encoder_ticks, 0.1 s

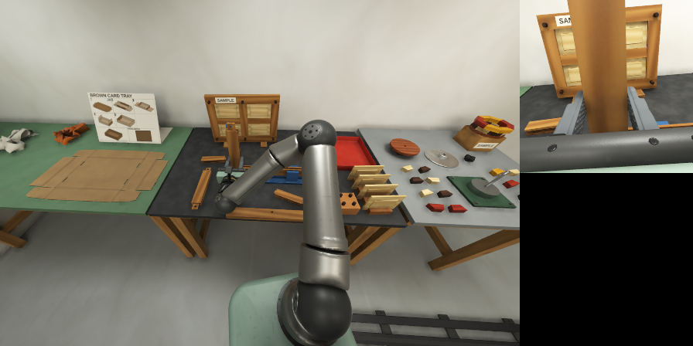R joints 18 58 59 130 25 -105 134, 581 154 190, 98 -21 0, -21 -98 0, 45. Torso joints 513. Base. Head -9 47. Camera 11 138 704, 67 -11 -73, -16 -99 0
2255,2709,2724,3522,2330,851,3570,45,513,0,0,2048,1945,2582

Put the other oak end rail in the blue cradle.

2268,2713,2704,3464,2299,919,3555,35,513,0,0,2048,1944,2582
